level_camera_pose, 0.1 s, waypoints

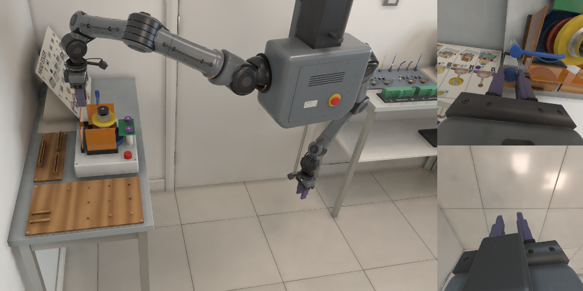R 543 1433 1503, 0 100 0, 39 0 -92, 30. L -432 811 1276, 0 100 1, 16 1 -99, 27. Base. Camera 1777, 5 61 79, 100 -8 0
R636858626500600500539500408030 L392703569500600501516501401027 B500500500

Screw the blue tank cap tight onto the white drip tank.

L392703569500600501447501415000
